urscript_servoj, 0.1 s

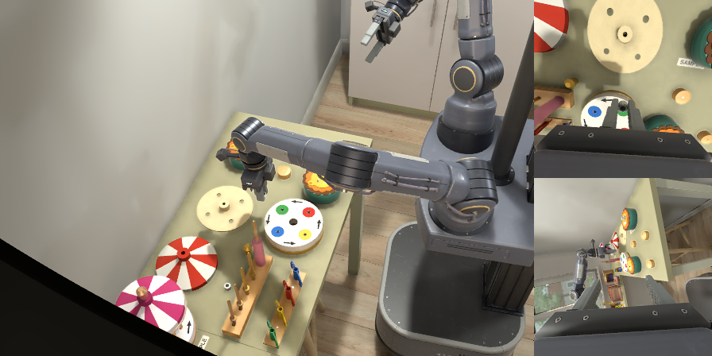R joints 34 14 -16 112 52 84 128, 371 -293 223, 39 85 -34, -14 -31 -94, 80. L joints 14 53 32 70 133 -75 23, 576 201 100, -5 1 -100, -6 -100 -1, 16. Torso joints 446. Camera 210 1127 1336, 23 -61 -76, -96 -25 -8
servoj([0.5983, 0.2402, -0.2759, 1.9632, 0.9032, 1.4575, 2.2382]) # right
rq_move(70) # right
servoj([0.2482, 0.9166, 0.5594, 1.2293, 2.3261, -1.3128, 0.4043]) # left
rq_move(217) # left
set_torso([0.446])

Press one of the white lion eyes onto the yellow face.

servoj([0.2265, 0.8525, 0.5802, 1.4134, 2.3326, -1.2530, 0.4963]) # left
rq_move(226) # left
